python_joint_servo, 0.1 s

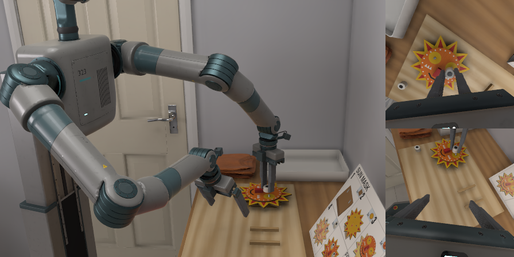R joints 55 19 -85 101 -127 59 7, 532 110 126, 13 49 -86, 97 -25 0, 128. L joints 89 -14 135 86 -93 -45 165, 600 378 79, -1 0 -100, 83 -55 -1, 31. Torso joints 890. Base. Camera 968 -1095 861, -39 86 -33, 92 40 -5
right.servo_j([0.968, 0.326, -1.487, 1.764, -2.213, 1.032, 0.114])
right.gripper.move(0.128)
left.servo_j([1.559, -0.237, 2.352, 1.508, -1.624, -0.793, 2.879])
left.gripper.move(0.031)
torso.move(0.890)
base.move(0.000, 0.000, 0.000)

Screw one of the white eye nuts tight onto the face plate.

right.servo_j([0.968, 0.326, -1.487, 1.765, -2.213, 1.033, 0.114])
left.servo_j([1.537, -0.232, 2.349, 1.477, -1.614, -0.788, 2.889])
left.gripper.move(0.023)
